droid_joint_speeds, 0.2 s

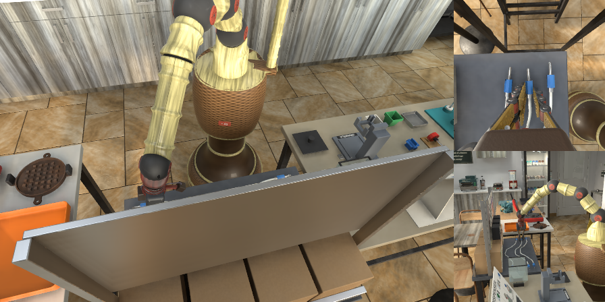R joints 12 41 24 71 -15 38 69, 729 -192 23, 8 -18 -98, -93 -36 0, 16. Torso joints 211. Base. Camera 1098 70 876, -62 -4 -78, -10 99 4

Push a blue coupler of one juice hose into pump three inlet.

[0.01, -0.10, -0.01, 0.06, 0.04, 0.01, -0.12, 1.00, 0.000, 0.000, 0.000, 0.00]
